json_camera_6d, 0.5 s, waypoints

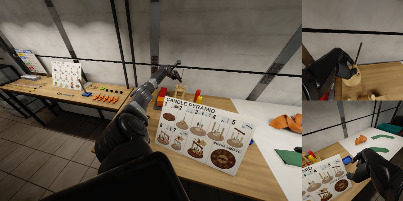R 417 122 267, -23 22 95, 93 -24 28, 21, tips 15 21 124, 15 72 126, 6 44 75, -10 40 66, -21 39 59. L 256 -175 872, 68 61 40, -11 63 -77, 3, tips 15 -34 124, 16 -59 125, 7 -45 62, -10 -42 56, -22 -42 51. Base. Head 68 39. Camera 603, -1 -77 -63
{"right": {"position": [0.417, 0.122, 0.267], "rotation": [-0.290, -0.946, 0.147, 0.930, -0.242, 0.277], "gripper": 0.021, "thumb": [0.015, 0.021, 0.124], "index": [0.015, 0.072, 0.126], "middle": [0.006, 0.044, 0.075], "ring": [-0.010, 0.040, 0.066], "little": [-0.021, 0.039, 0.059]}, "left": {"position": [0.256, -0.175, 0.872], "rotation": [0.722, -0.481, -0.497, -0.107, 0.632, -0.768], "gripper": 0.003, "thumb": [0.015, -0.034, 0.124], "index": [0.016, -0.059, 0.125], "middle": [0.007, -0.045, 0.062], "ring": [-0.010, -0.042, 0.056], "little": [-0.022, -0.042, 0.051]}, "base": [0.000, 0.000, 0.000], "head": [1.188, 0.681]}

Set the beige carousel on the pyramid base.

{"right": {"position": [0.416, 0.122, 0.266], "rotation": [-0.290, -0.946, 0.147, 0.930, -0.242, 0.277], "gripper": 0.022, "thumb": [0.015, 0.021, 0.124], "index": [0.015, 0.072, 0.126], "middle": [0.006, 0.044, 0.074], "ring": [-0.009, 0.040, 0.066], "little": [-0.021, 0.039, 0.059]}, "left": {"position": [0.102, -0.196, 0.796], "rotation": [0.716, -0.483, -0.504, -0.111, 0.634, -0.765], "gripper": 0.000, "thumb": [0.020, -0.058, 0.114], "index": [0.021, -0.035, 0.115], "middle": [0.007, -0.045, 0.062], "ring": [-0.010, -0.043, 0.055], "little": [-0.022, -0.042, 0.051]}, "base": [0.000, 0.000, 0.000], "head": [1.188, 0.681]}
